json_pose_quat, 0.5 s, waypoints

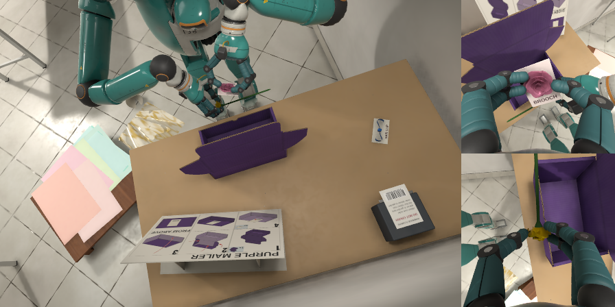R 387 -37 156, 19 41 -89, 98 -13 15, 27, tips 0 -24 145, 12 17 146, -12 22 146. L 449 15 324, 50 -39 -77, -58 -81 3, 34, tips 0 28 130, 12 -21 131, -12 -25 131. Base. Camera 894 31 1022, -35 -8 -93, 27 95 -18
{"right": {"position": [0.387, -0.037, 0.156], "rotation": [0.093, -0.722, -0.652, -0.215], "gripper": 0.027, "thumb": [0.000, -0.024, 0.145], "index": [0.012, 0.017, 0.146], "middle": [-0.012, 0.022, 0.146]}, "left": {"position": [0.449, 0.015, 0.324], "rotation": [0.117, 0.897, -0.284, 0.318], "gripper": 0.034, "thumb": [0.000, 0.028, 0.130], "index": [0.012, -0.021, 0.131], "middle": [-0.012, -0.025, 0.131]}, "base": [0.000, 0.000, 0.000]}

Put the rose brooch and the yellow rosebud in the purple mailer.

{"right": {"position": [0.509, -0.080, 0.138], "rotation": [0.072, -0.708, -0.698, -0.079], "gripper": 0.012, "thumb": [0.000, -0.020, 0.144], "index": [0.012, 0.014, 0.145], "middle": [-0.012, 0.019, 0.145]}, "left": {"position": [0.435, 0.171, 0.197], "rotation": [0.081, 0.922, -0.266, 0.269], "gripper": 0.019, "thumb": [0.000, 0.025, 0.129], "index": [0.012, -0.020, 0.130], "middle": [-0.012, -0.022, 0.130]}}
